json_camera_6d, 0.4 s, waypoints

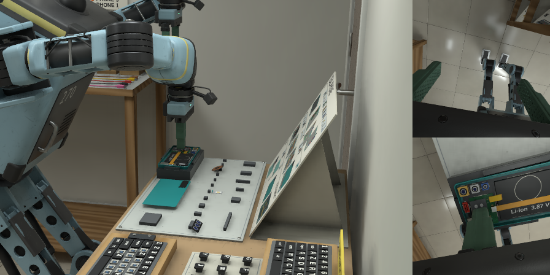R -66 17 1669, -1 96 29, -19 28 -94, 0. L -107 -265 1898, -1 96 29, -17 28 -94, 110. Base. Camera 1405, 1 -96 -29
{"right": {"position": [-0.066, 0.017, 1.669], "rotation": [0.981, 0.066, -0.182, -0.193, 0.284, -0.939], "gripper": 0.000}, "left": {"position": [-0.107, -0.265, 1.898], "rotation": [0.985, 0.064, -0.161, -0.173, 0.285, -0.943], "gripper": 0.110}, "base": [0.000, 0.000, 0.000]}

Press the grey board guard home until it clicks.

{"right": {"position": [-0.067, 0.024, 1.671], "rotation": [0.981, 0.066, -0.181, -0.193, 0.284, -0.939], "gripper": 0.000}, "left": {"position": [-0.107, -0.266, 1.898], "rotation": [0.985, 0.064, -0.161, -0.173, 0.285, -0.943], "gripper": 0.110}, "base": [0.000, 0.000, 0.000]}
